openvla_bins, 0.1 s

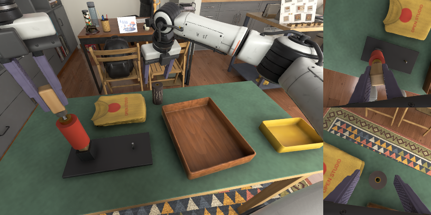R -25 -128 626, -16 45 88, 91 -29 31, 83. L -246 -13 334, 1 73 68, 82 -39 41, 25. Base. Head -22 43. Camera 471, 0 -73 -69

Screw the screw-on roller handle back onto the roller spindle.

129 128 129 128 128 129 165 128 128 128 128 128 128 0 128 128 128 128 128
